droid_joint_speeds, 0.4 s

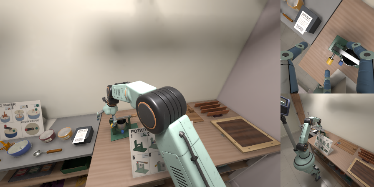R joints -26 36 74 14 52 102, 564 341 225, 13 31 -94, 14 -94 -30, 115, tips 0 -66 147, 57 32 147, -56 33 147. Torso joints 316. Base. Camera 57 195 731, 84 -14 -53, -17 -99 0

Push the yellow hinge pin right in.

[-0.01, 0.27, -0.49, -0.08, 0.50, 0.08, 0.19, 0.000, 0.000, 0.000, 0.000, 0.000, 0.000, 0.000, 0.000, 0.000, 0.000, 0.000, 0.000, 0.000]
